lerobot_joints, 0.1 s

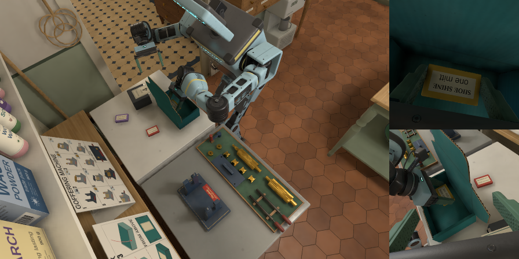R joints 81 50 -22 124 -82 80 -7, 455 -162 262, 28 77 -58, 94 -34 0, 110. L joints 120 14 -96 119 -124 93 106, 464 -2 89, 58 -1 -82, -1 -100 1, 78. Torso joints 397. Base. Camera 787 751 1108, -26 -45 -85, -77 63 -9
{"right_j1.pos": 81.1, "right_j2.pos": 49.5, "right_j3.pos": -21.5, "right_j4.pos": 124.0, "right_j5.pos": -81.6, "right_j6.pos": 80.1, "right_j7.pos": -6.9, "right_grip.pos": 100, "left_j1.pos": 120.3, "left_j2.pos": 14.1, "left_j3.pos": -95.9, "left_j4.pos": 119.3, "left_j5.pos": -124.3, "left_j6.pos": 93.1, "left_j7.pos": 105.8, "left_grip.pos": 71, "t1.pos": 396.6, "forward.pos": 0.0, "left.pos": 0.0, "turn_left.pos": 0.0}

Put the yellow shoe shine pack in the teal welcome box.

{"right_j1.pos": 81.2, "right_j2.pos": 49.5, "right_j3.pos": -21.5, "right_j4.pos": 124.0, "right_j5.pos": -81.6, "right_j6.pos": 80.1, "right_j7.pos": -6.8, "right_grip.pos": 100, "left_j1.pos": 116.4, "left_j2.pos": 13.6, "left_j3.pos": -99.5, "left_j4.pos": 116.1, "left_j5.pos": -130.0, "left_j6.pos": 89.8, "left_j7.pos": 105.4, "left_grip.pos": 66, "t1.pos": 396.5, "forward.pos": 0.1, "left.pos": -0.1, "turn_left.pos": 0.0}
